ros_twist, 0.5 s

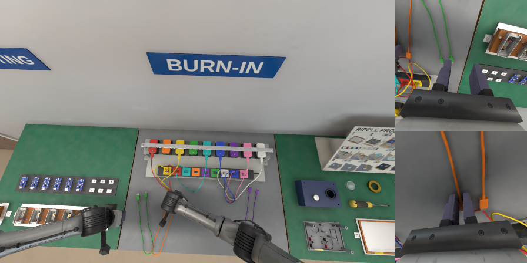R 199 106 14, 0 0 -100, 30 95 0, 12. L 145 334 153, 0 0 -100, 4 100 0, 38. Base. Head 0 69. Camera 216 0 943, 36 0 -93, 0 -100 0

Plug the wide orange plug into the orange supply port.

right_twist: {linear: {x: -0.016, y: 0.004, z: 0.077}, angular: {x: 0.00, y: 0.00, z: 0.00}}
right_gripper: {position: 0.000}
left_twist: {linear: {x: 0.031, y: -0.096, z: -0.028}, angular: {x: -0.01, y: -0.04, z: -0.14}}
left_gripper: {position: 0.038}
cmd_vel: {linear: {x: 0.000, y: 0.000}, angular: {z: 0.000}}
head: {pan: 0.00, tilt: 0.00}
